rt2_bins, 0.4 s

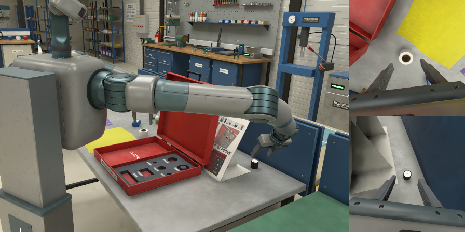R 639 -584 919, 50 43 -75, 65 -76 0, 70. L 738 139 913, 19 6 -98, -28 96 0, 86. Base. Camera -688 -849 1513, 84 46 -31, 49 -87 2

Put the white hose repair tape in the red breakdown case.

0 147 142 103 128 128 128 119 128 128 108 128 128 128 94 128 128 128
